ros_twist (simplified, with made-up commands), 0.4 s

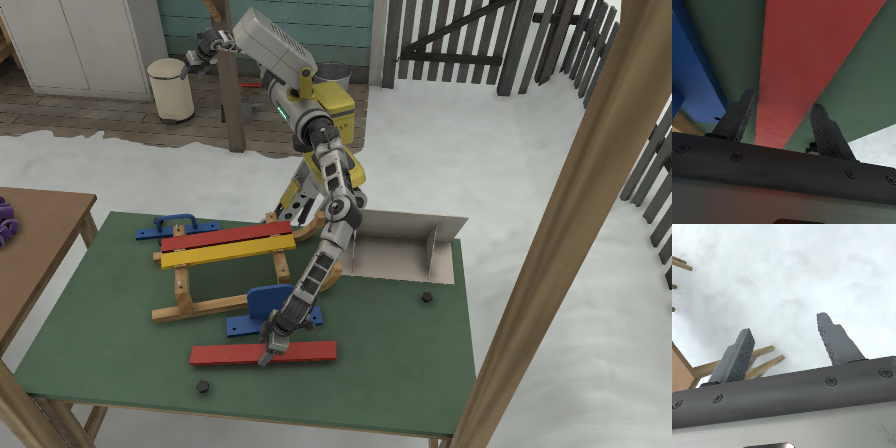R 307 -477 310, 41 -41 -82, -90 -33 -29, 70. L 433 626 33, 42 -17 -89, 38 92 0, 63. Base. Camera 626 1436 1318, -32 -64 -69, -90 43 2

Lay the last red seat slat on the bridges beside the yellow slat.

right_twist: {linear: {x: 0.000, y: 0.000, z: 0.000}, angular: {x: 0.00, y: 0.00, z: 0.00}}
right_gripper: {position: 0.070}
left_twist: {linear: {x: -0.001, y: -0.001, z: 0.021}, angular: {x: 0.00, y: 0.00, z: 0.00}}
left_gripper: {position: 0.045}
cmd_vel: {linear: {x: 0.000, y: 0.000}, angular: {z: 0.000}}
